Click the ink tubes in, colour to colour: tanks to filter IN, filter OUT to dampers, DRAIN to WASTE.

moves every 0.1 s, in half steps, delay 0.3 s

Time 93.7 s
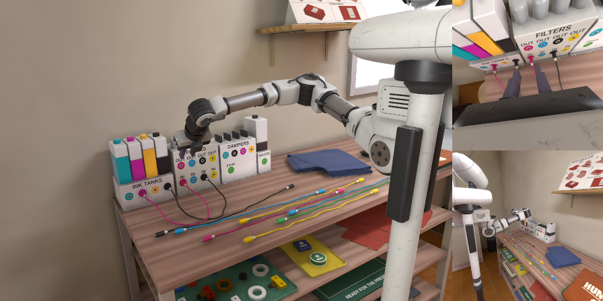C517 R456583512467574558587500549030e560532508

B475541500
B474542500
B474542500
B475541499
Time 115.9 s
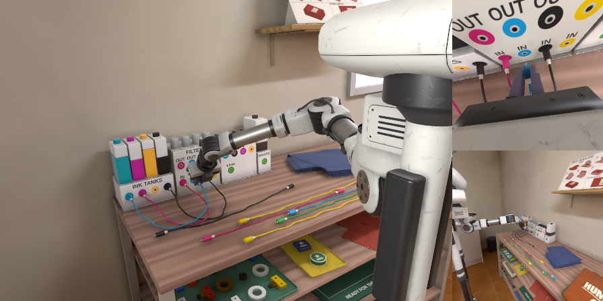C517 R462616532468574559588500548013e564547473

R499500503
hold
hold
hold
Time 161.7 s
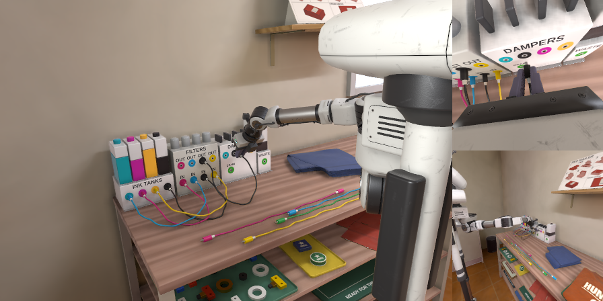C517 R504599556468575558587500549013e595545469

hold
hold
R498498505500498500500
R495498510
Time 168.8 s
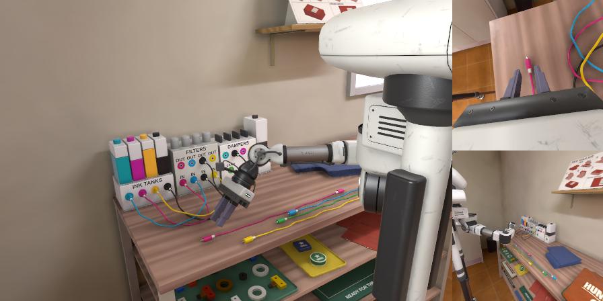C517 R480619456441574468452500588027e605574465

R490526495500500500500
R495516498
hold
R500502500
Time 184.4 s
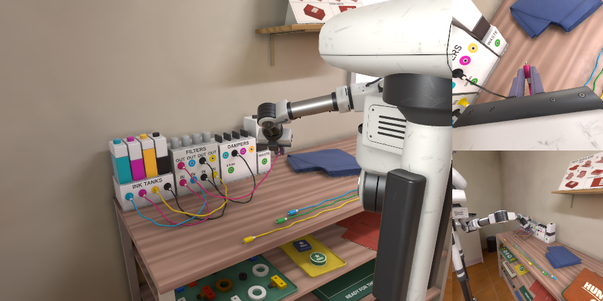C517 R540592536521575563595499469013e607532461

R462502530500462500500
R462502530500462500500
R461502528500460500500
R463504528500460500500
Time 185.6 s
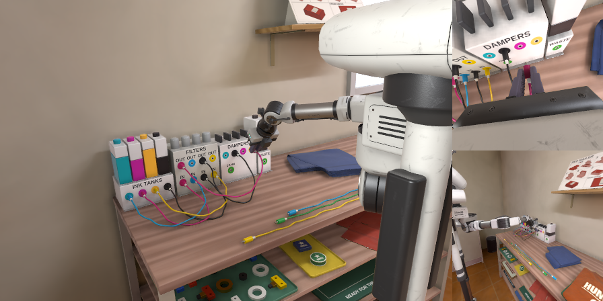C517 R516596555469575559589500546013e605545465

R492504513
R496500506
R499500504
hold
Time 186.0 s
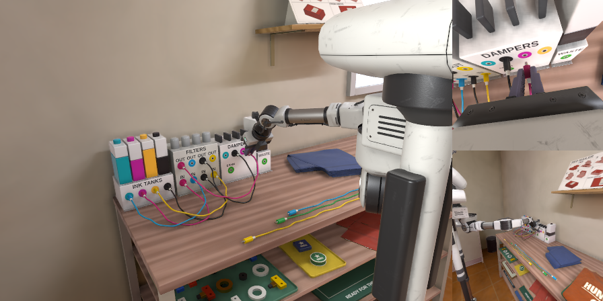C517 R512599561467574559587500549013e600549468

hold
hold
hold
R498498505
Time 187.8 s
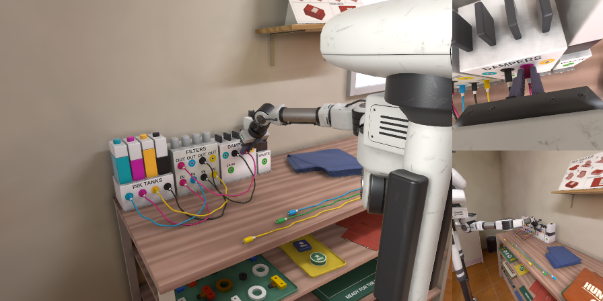C517 R510599566467576556587501549013e593551470

R497502510
R501502502
R502500495
R502500495
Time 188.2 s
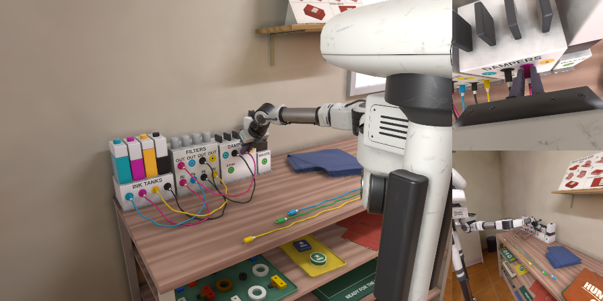C517 R510599566467576557587501549013e594550470

hold
hold
R502500495499500498514
hold
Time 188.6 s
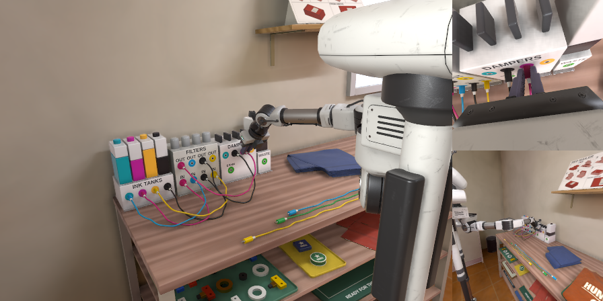C517 R510599566467574558587501549013e595550470

hold
hold
hold
hold
R502490495
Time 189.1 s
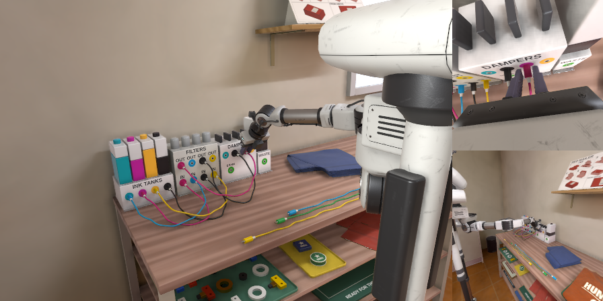C517 R510599565467574558587500549027e596550469

R508472487
R517458471500496500500
R526456453500486500500
R531466443500474500500
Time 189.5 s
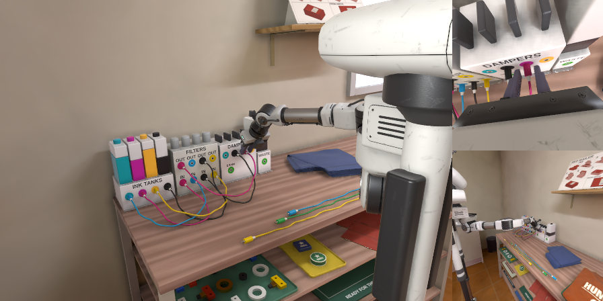C517 R511597564467575558587500549027e597548469

R530484441498466501500
R530500441498460501500
R530506439498458501500
R530504439501460502500
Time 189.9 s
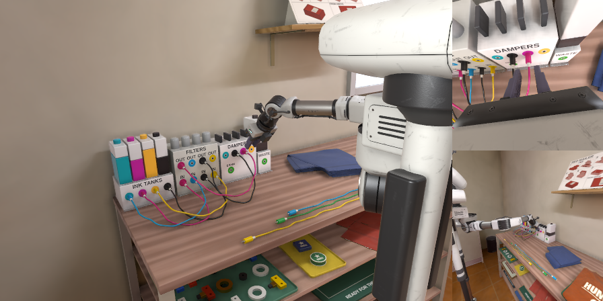C517 R517590553459575553579500562027e609546463

R532502438501460502500
R532502438498460501500
R532500438498458501500
R532500438498458501500
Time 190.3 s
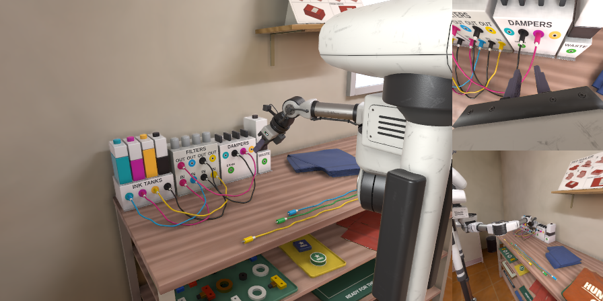C517 R523591541446574539558500581027e622552457

R533500438500460500500
R533502438500460500500
R533502438498460501500
R534502439498460501500
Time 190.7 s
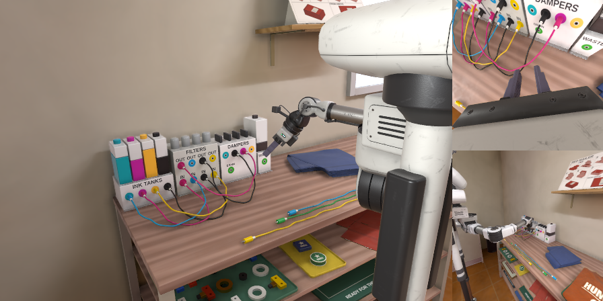C517 R530591528437574522533500594027e629559451

R536504439497460499500
R535510437500460500500
R535518437500460500500
R535532437498460501500
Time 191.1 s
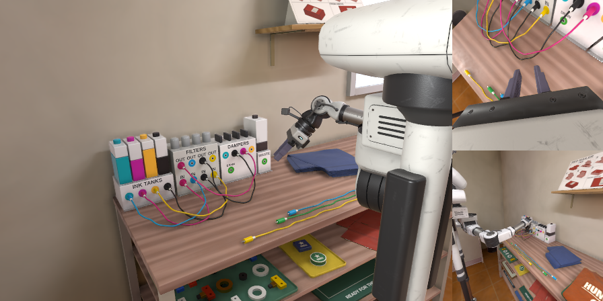C517 R537591516433574504506500600027e634565446

R536542439497460499500
R536558439497460499500
R537572441500462500500
R532574446500466500500
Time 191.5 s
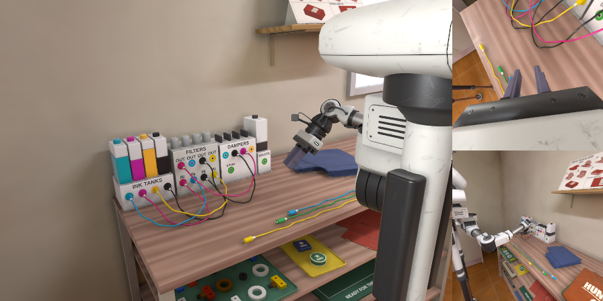C517 R544597503434574485478500598027e637571441

R526564459500474500500
R516544473499482498500
R510526486
R504512494500496500500
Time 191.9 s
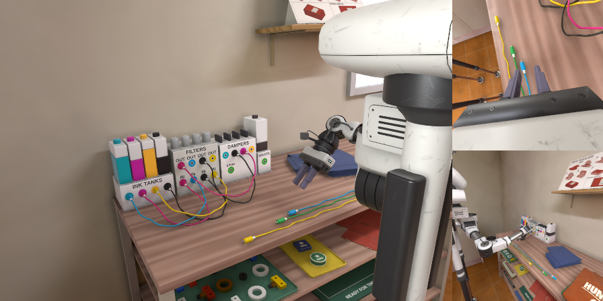C517 R551611492440574471456500590027e639579437

R501506497500498500500
hold
R500500500
R502500499
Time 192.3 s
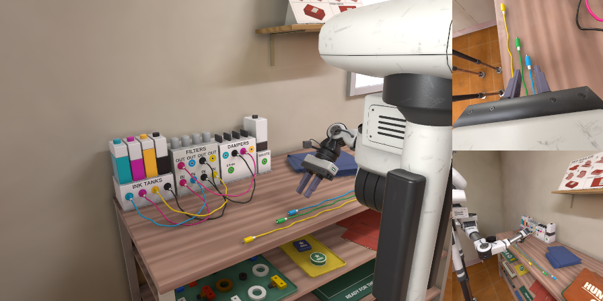C517 R552614490441574468452500588027e639581436

hold
hold
hold
R482504491500500500496
R463508485
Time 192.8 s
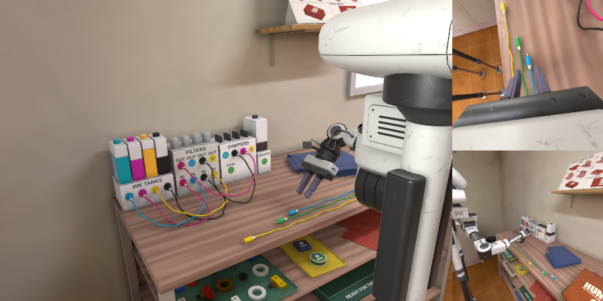C517 R552614490441574468452500588027e639581436

R445512477
R438514475
R437516471
R440522474
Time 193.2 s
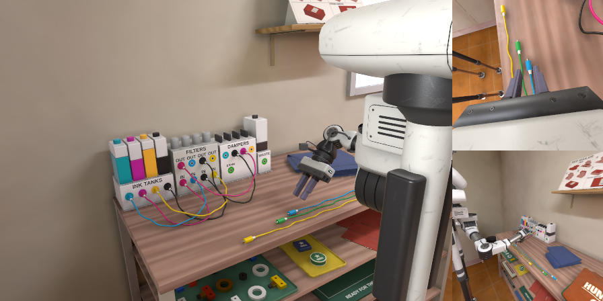C517 R546616487442574468452500588023e638582437

R457530481
R480538490
R499538496
R511532501
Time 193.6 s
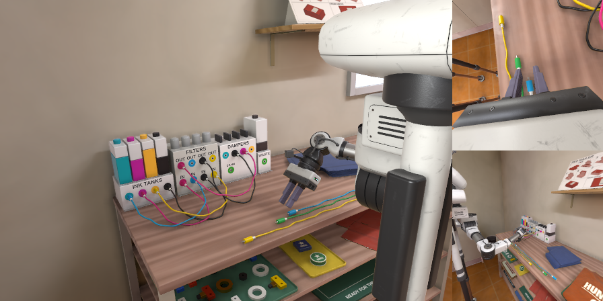C517 R535620482442574468452500588023e635585440

R523520505
R530508508
R532502512
R530500513
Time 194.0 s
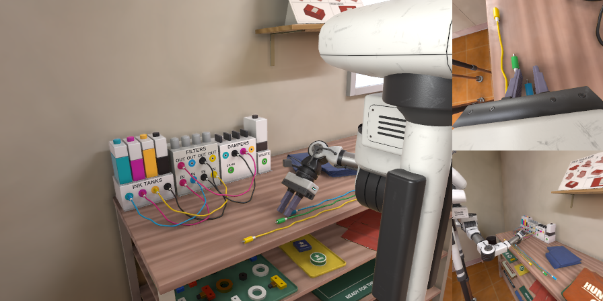C517 R536627482441574468452500588023e635588438

R523500511
R515500507
R506500504
hold
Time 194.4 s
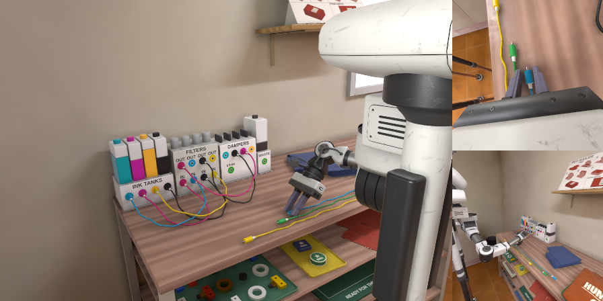C517 R542627485441574468452500588023e637588436

hold
R500500500500500500477
hold
hold
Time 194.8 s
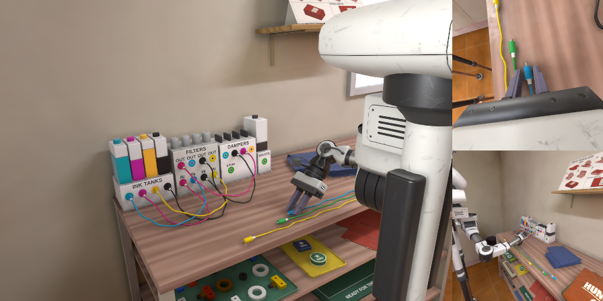C517 R543627485441574468452500588023e637588436

hold
hold
hold
R491482505500506500500
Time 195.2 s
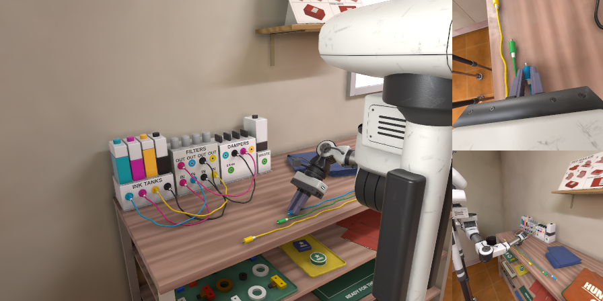C517 R543627485441574468452500588013e637588436

R481462511500512500500
R468440517500518500500
R460426520500522500500
R451414523500526500500
R446410527500530500500
R439412532501534502500
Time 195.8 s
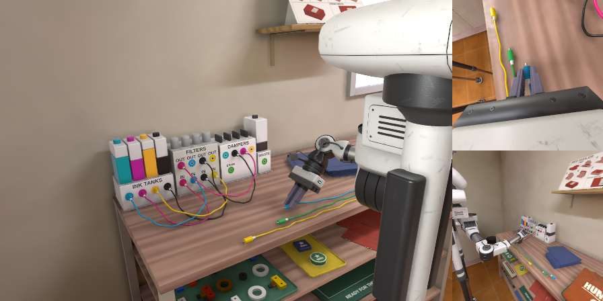C517 R538618488439574473460500592013e636583439

R436422535501536502500
R433438534501538502500
R432456536500540500500
R432472536500540500500
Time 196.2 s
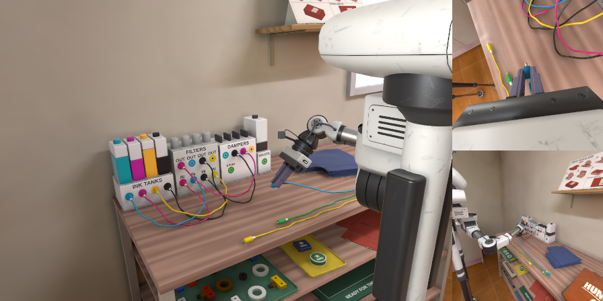C517 R527601493434574487481500598013e633573445

R432484536502540499500e469446532
R432494536502540499500e463448534
R432500536502540499500e459448533
R434502536501540502500e450450534
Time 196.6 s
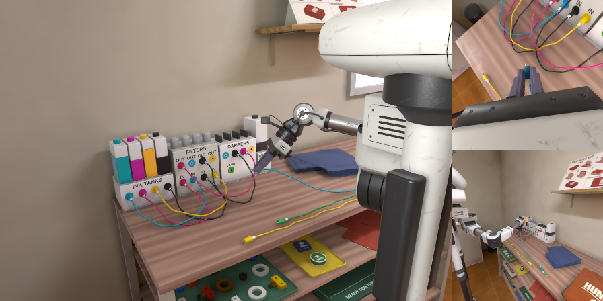C517 R513592500433574505508501600013e627562452

R435502537501540502500e444452534
R435498537500540500500e435456537
R436500535500540500500e428460536
R436502535502540499500e423470535
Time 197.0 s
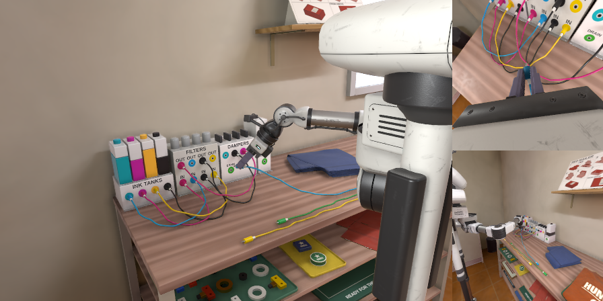C517 R499592508437574523535501594013e617552459

R436504535502540499500e416476533
R437502537500540500500
R438506534500540500500
R438506534500540500500
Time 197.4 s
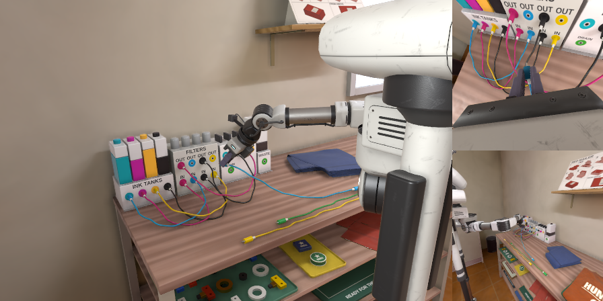C517 R485592515446574539559500581013e602545467

R440510534500540500500
R444518539500532500500
R451524542502524499500
R464528542
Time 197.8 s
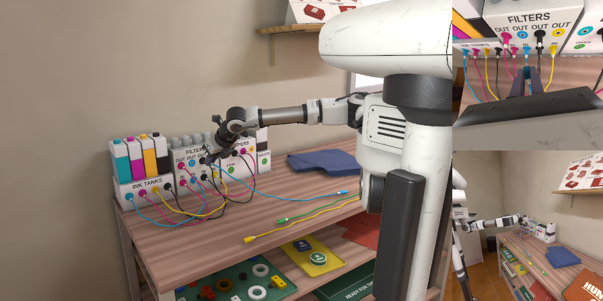C517 R472593522459575552579501561013e582544472

R475524538500506500500
R486516526
R493506515500500500500
R496500506
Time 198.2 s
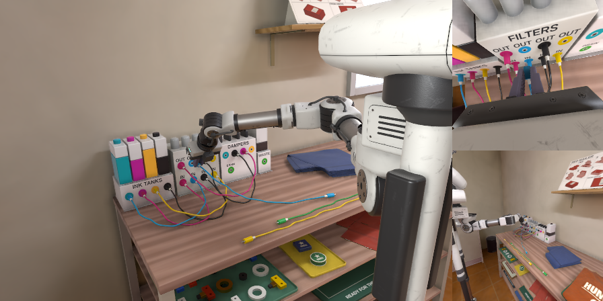C517 R463598530467574558587500549013e569548474

R499498504
R499500503
hold
hold
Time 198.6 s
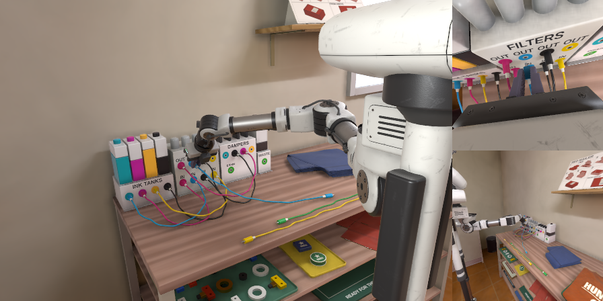C517 R461599533467575558587500549013e567549474

hold
R498500505
R497498510497502499500
R495500510
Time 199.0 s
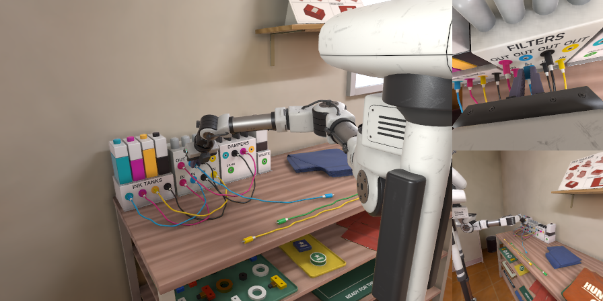C517 R461599534467575558587500549013e567549474

R493500511
R493500511
R495500510
R494500513
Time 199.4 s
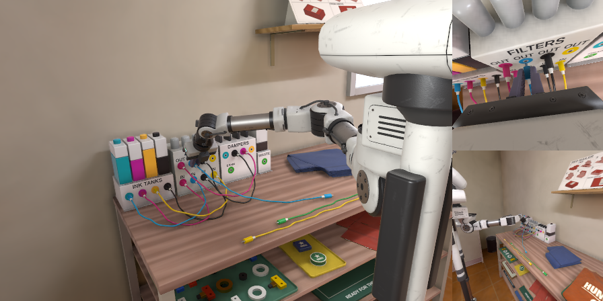C517 R460599536468575557588500548013e565549474

R491502518
R488504521
R487504524503500501500
R487504524
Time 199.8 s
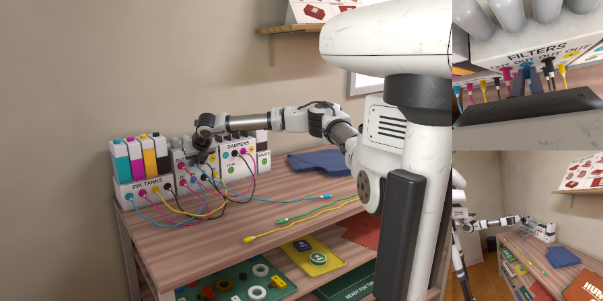C517 R460599537469576557588500548013e563550474

R486506526
R484506527
R486506526
R489504518
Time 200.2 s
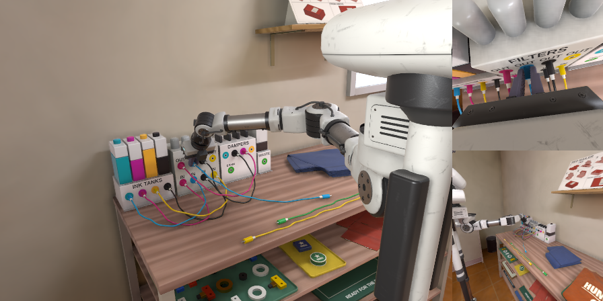C517 R459599538469577556588500548013e561550473

R497508503500500500500
hold
hold
hold
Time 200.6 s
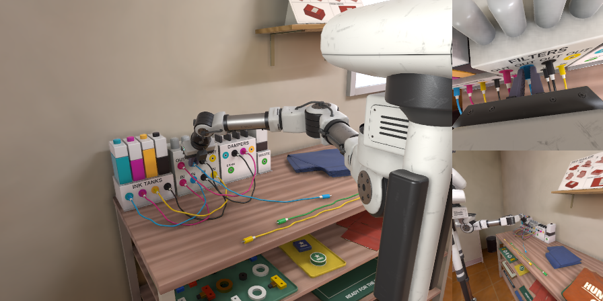C517 R459599538470577556588500548013e562550473

hold
R497506503
R499506503
R501504502
R500504500
R502504499
R503504497
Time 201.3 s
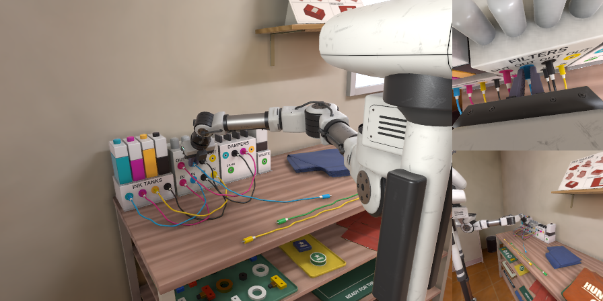C517 R459599538470577557588500548013e562550473

R502502495
hold
hold
R504502494497500499514
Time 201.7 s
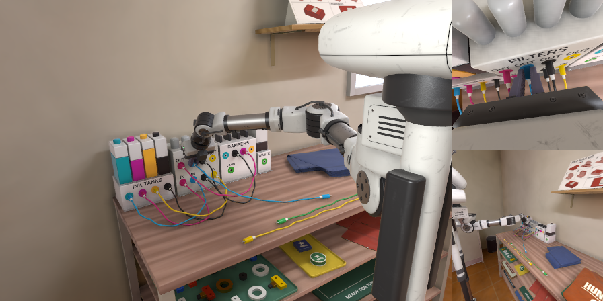C517 R459599538469576557588500548013e562550474

hold
hold
hold
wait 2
R502492495
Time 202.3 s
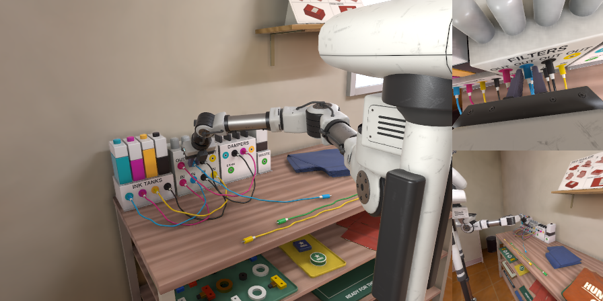C517 R460599537469577556588500548027e563550474

R506472487
R523458479500506500500
R545454472500518500500
R565466473500528500500
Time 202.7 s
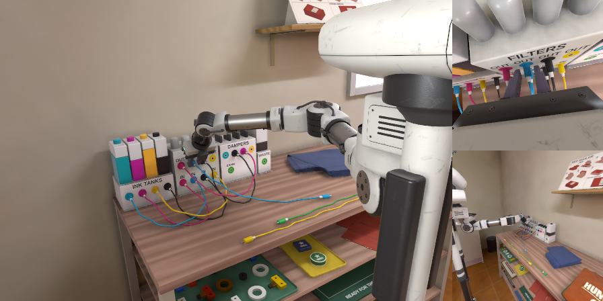C517 R460597536470577556588500548027e564548473

R574484481502536499500
R576500486502540499500
R576504486500540500500
R578502488500540500500
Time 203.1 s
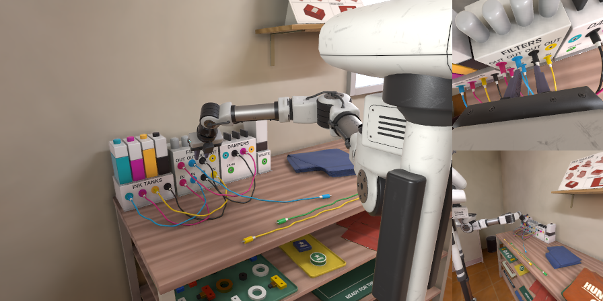C517 R472590531480577561595500532027e571542472

R580502487500542500500
R580502485500542500500
R579502483500542500500
R577500484502540499500
